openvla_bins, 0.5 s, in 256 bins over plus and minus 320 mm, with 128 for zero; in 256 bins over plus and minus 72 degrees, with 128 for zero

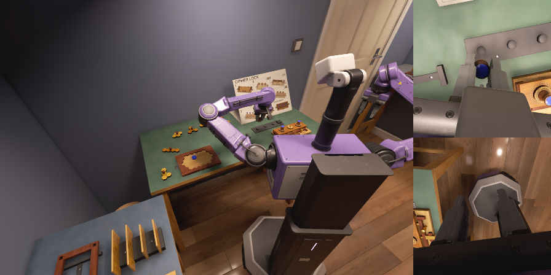R 828 -126 962, 7 77 63, 59 47 -65, 40. L 325 -118 1149, 5 49 87, 100 -6 -3, 20. Base. Camera 748, -7 -78 -63

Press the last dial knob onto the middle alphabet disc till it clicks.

128 128 128 128 128 128 109 183 130 122 128 128 128 0 128 128 128
